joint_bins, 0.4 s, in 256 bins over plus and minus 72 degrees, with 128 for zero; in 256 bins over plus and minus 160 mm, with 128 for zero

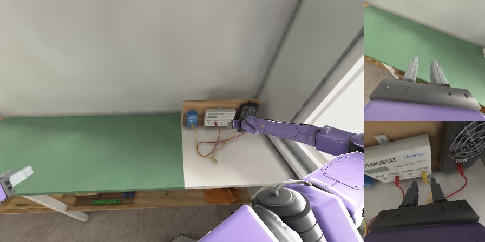R joints 38 107 115 107 36 32 61, 480 -622 111, 66 -34 -66, -46 -89 0, 33. L joints 107 95 81 133 47 54 25, 527 317 281, 84 -17 -52, -20 -98 0, 34. Torso joints 734. Base. Head -29 41. Camera 124 -41 658, 66 -36 -66, -48 -88 0

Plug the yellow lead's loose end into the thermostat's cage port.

132 147 122 148 123 125 139 90 128 128 128 128 128 128 128 91 128 128 128 128 128 128
